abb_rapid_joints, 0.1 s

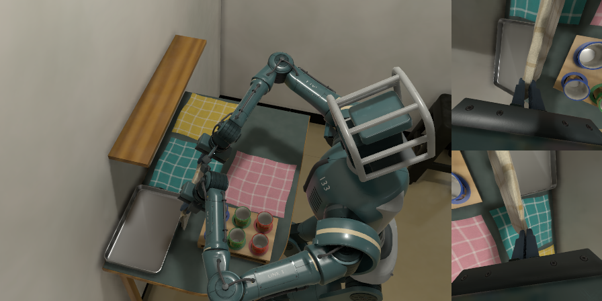R joints 104 29 -105 105 73 -73 -10, 520 -84 930, 45 -1 -89, 89 1 45, 2. L joints 86 36 -83 110 62 -87 -16, 513 115 932, 46 0 -89, -89 -1 -46, 9. Torso joints 331. Base. Camera 243 731 2064, 14 -61 -78, -97 -25 2
T_ROB_R: MoveAbsJ [104.3,28.5,-105.5,104.9,73.0,-72.8,-10.1], vmax, fine, tool0;
T_ROB_R: g_MoveTo 2.0;
T_ROB_L: MoveAbsJ [86.1,36.0,-83.4,109.6,62.1,-87.0,-16.5], vmax, fine, tool0;
T_ROB_L: g_MoveTo 9.1;
Set_torso [330.8];
Set_base [0.0,0.0,0.0];

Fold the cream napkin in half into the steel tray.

T_ROB_R: MoveAbsJ [103.6,22.3,-106.5,102.3,67.4,-71.7,-4.4], vmax, fine, tool0;
T_ROB_R: g_MoveTo 0.0;
T_ROB_L: MoveAbsJ [84.9,42.5,-84.2,112.4,56.8,-82.7,-18.6], vmax, fine, tool0;
T_ROB_L: g_MoveTo 4.9;
Set_base [0.0,-0.1,0.0];
